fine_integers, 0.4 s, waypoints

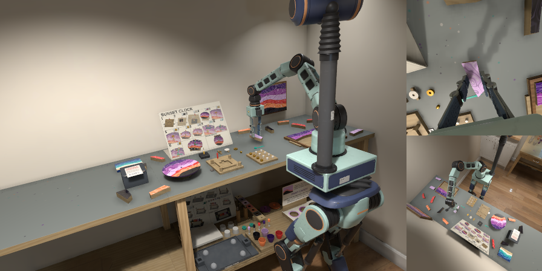R 628 -36 60, 0 1 -100, -3 -100 -1, 33. Base. Camera -759 875 648, 88 -35 -33, -40 -91 -11
62797,-3573,6000,-31346,410,-59,3283,0,0,0

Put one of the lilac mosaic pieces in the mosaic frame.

58906,-10825,9573,-30645,6827,15,0,2,21,0
